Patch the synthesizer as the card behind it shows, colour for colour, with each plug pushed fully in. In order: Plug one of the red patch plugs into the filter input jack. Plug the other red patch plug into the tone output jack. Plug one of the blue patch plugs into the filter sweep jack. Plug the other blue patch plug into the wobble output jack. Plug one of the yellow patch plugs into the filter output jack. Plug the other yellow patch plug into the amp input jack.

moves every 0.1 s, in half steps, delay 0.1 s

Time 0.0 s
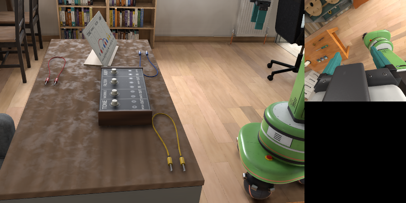C530 R609580552501600500513500599094e685548572

hold
B501500501
B505501502
B510502503
B515502505
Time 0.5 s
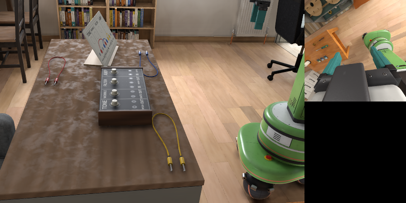C530 R607580551500600500513500599094e683548572

B519503507
B523504509
B528505511
B532506512
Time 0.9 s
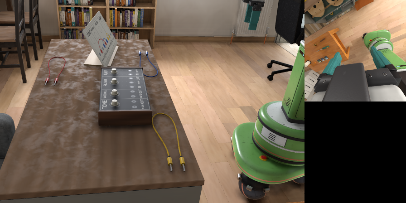C530 R599580548500600500510500599094e674548571

B535506513
B538506515
B540507516
B543508516
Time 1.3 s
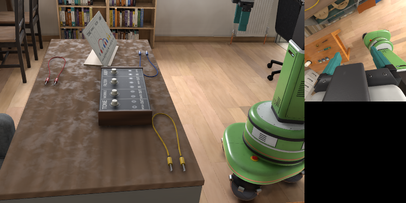C530 R587580542501600500506500600094e660548568

B545508517
B546508518
B546508517
B546508517
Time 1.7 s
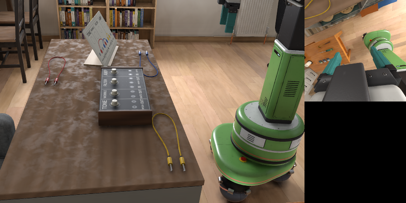C530 R571580534501600500500500600094e644548564

B546508518
B545508517
B543508516
B541507516
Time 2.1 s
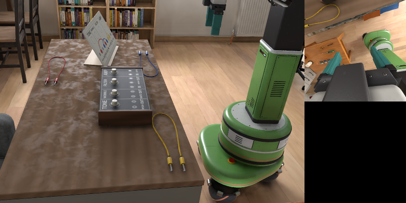C530 R557580525501600500495500600094e627548559

B539507515
B536506513
B533505512
B529505511
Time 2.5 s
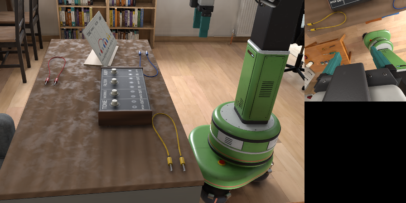C530 R546580517501600500491500600094e614548554

B524505510
B520504508
B516502506
B511501504
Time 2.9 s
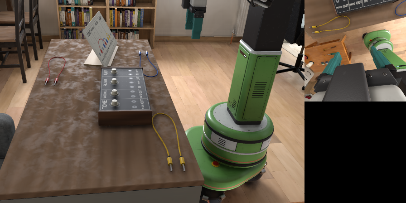C530 R540580513501600500488500599094e609548552

B506501502
hold
hold
hold
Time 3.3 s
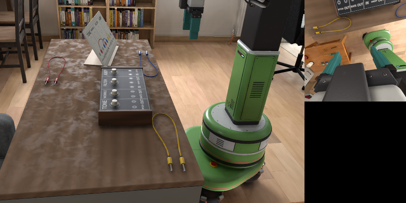C530 R538580512501600500488500599094e606548551

R500502500
R500512500e500512500
R500526500e500528500
R500540500e500540500
R500550500e501548503
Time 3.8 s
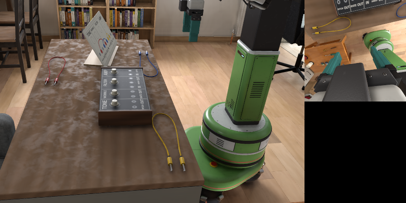C530 R538585512501600500488500599094e606554551

R500548500e501546503
R499540502e500540500
R501538503e500540500
R500538500e500540500
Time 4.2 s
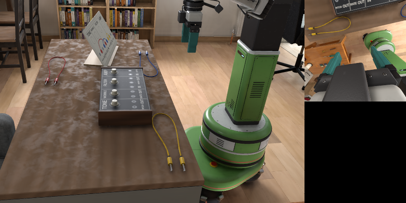C530 R538594512501600500488500599094e606563551

R500538500e500538500
R500538500e500538500
R500538500e500538500
R500536500e500536500
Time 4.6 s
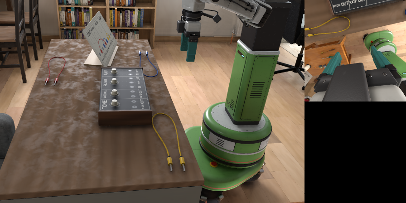C530 R538603512501600500488500599094e606571551

R500534500e500536500
R502528501e501532498
R500516500e499522497
R500504500e499508497
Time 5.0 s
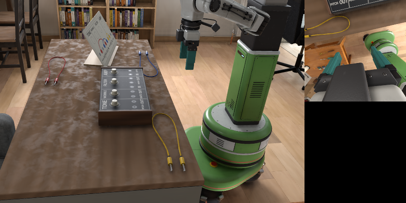C530 R538610512501600500488500599094e606578551

hold
hold
hold
E491510
E469535
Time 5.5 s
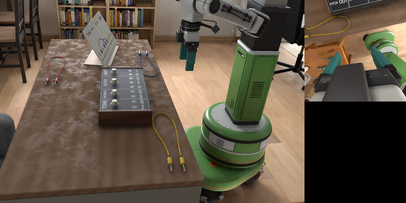C530 R538610512501600500488500599094e606578551

E442565
E424587
E422588
E441567
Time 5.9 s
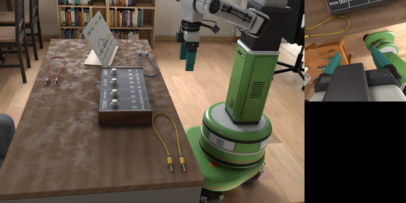C530 R538610512501600500488500599094e606578551

hold
hold
hold
hold
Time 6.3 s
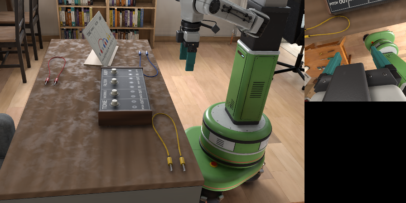C530 R538610512501600500488500599094e606578551

hold
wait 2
R476506498501508496460e491470482
R450512493503516494460e473440460
R421518490504526489460e444430437
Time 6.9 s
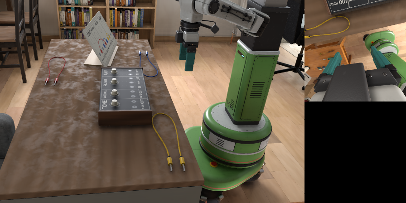C530 R535611511502600500492500600094e604572547

R402522490504532487500e412448423
R389526496505536485500e396478424
R388524502503536486460e386494433
R389524508501536486460e382494442
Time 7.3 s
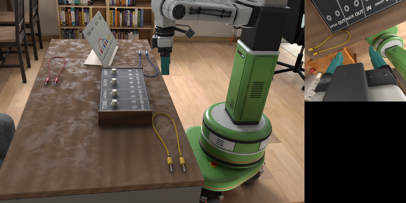C530 R514615510513599502515495599073e582565531

R390526510499534484462e377496451
R389522516497534485500e371496460
R390522523497536485500e369494470
R391522527495536485500e369522482
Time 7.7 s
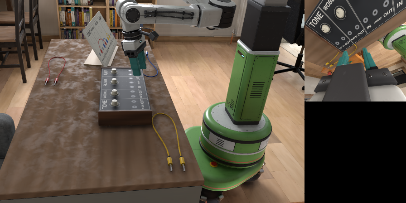C530 R490621513525597497540493592037e555564522

R393520531492534486500e373548495
R394522536490534486500e375550506
R395520540490534488500e378526512
R396516544488532488500
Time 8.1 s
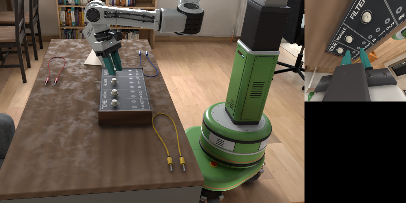C530 R467625520533593484561492579030e527572523

R400516549488532488500
R399516553488534490500
R401514555485534491500
R404512560485532493500
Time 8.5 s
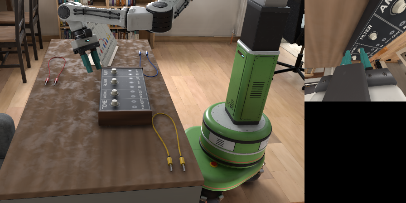C530 R445629530535588468578492562030e502571530

R405512564485532495500e399490555
R408512569483532495500e399480563
R407512573482532497500e397458573
R411514575482532499500e402446582
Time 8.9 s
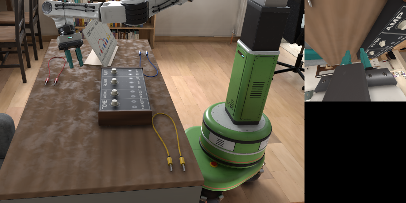C530 R425632545530581450590494543030e479566544

R415516576484532499500e413466586
R419522579484532501500e425498588
R423530577483530503500e438516586
R442534563486524501500
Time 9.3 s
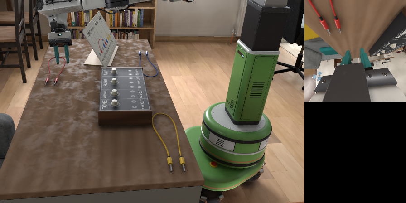C530 R407636561516574434598498522030e463563563

R464534542489518502500
R484522519
R495506507
hold
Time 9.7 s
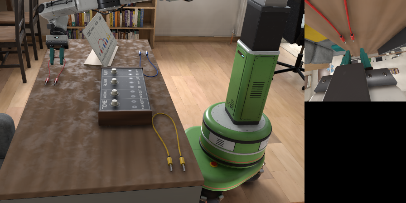C530 R400641569508569428599500512030e459567570

R500500500
R500502498
R501514492500502500500
R500528488
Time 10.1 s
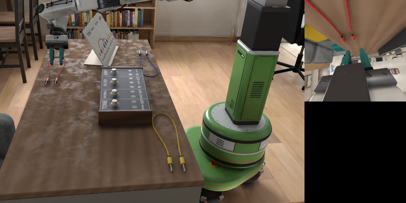C530 R400642569508570429599500511030e459567570

R501546482500504500500
R500556478
R502554476500504500500
R501544482
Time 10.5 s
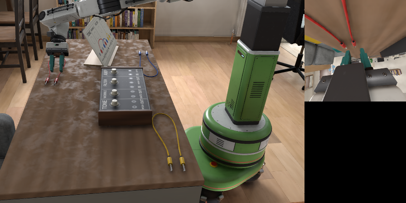C530 R400652564507569428600500509030e460574570

R500532488
R499522492
R501512496
hold
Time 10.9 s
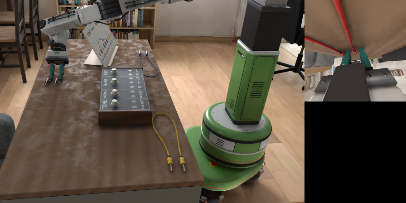C530 R400658562506569428600500508030e460577570

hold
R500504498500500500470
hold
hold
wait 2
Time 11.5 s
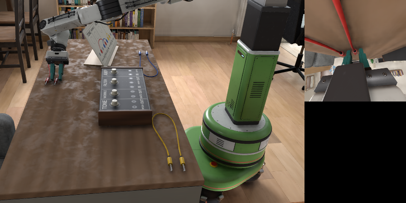C530 R400658562506569428600500508016e460577570

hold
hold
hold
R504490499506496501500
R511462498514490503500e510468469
